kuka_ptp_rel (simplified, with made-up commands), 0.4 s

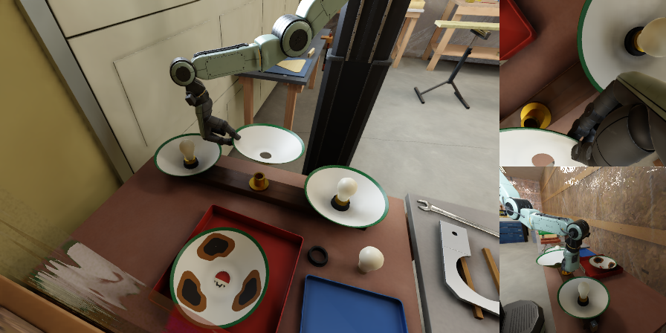R joints 54 41 45 10 -108 24, 441 -367 992, -20 86 -48, 11 -47 -88, 0, tips 17 46 148, 31 60 150, 7 62 150, -14 52 67. Torso joints 843. Base. Camera 1023 -114 1460, -69 -23 -69, -32 95 -1

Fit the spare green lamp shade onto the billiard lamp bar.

PTP_REL {A1 7.64, A2 -12.62, A3 17.41, A4 10.71, A5 0.27, A6 25.97}
GRIP(0.4)
